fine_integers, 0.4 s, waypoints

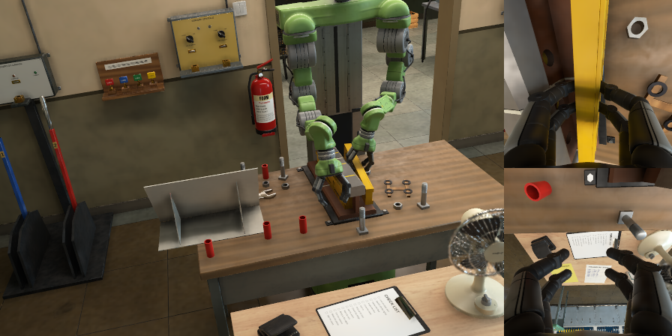R 602 -243 174, 34 1 -94, 0 100 0, 54, tips 18 -35 147, 18 35 147, -18 35 147, -18 -35 147. L 295 -40 97, -4 -24 -97, 13 96 -24, 20, tips 18 18 146, 18 -18 145, -18 -18 145, -18 18 145. Base. Camera 1937 -650 1099, -87 9 -48, 16 98 -12
60198,-24315,17373,-47,27935,70,5429,1849,-3491,14661,1842,3538,14657,-1842,3517,14711,-1842,-3516,14700,29523,-4039,9702,-2047,-30865,3803,1981,1850,1787,14551,1842,-1794,14537,-1842,-1762,14521,-1842,1822,14542,0,0,0

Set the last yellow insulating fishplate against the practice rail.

60178,-24316,17387,-49,27932,63,5420,1849,-3505,14662,1842,3531,14650,-1842,3540,14713,-1842,-3500,14655,29745,-3881,9203,-3053,-30798,3243,528,1842,-1460,12687,1842,2546,11602,-1842,2569,11629,-1842,-2451,11752,-1,-10,-1
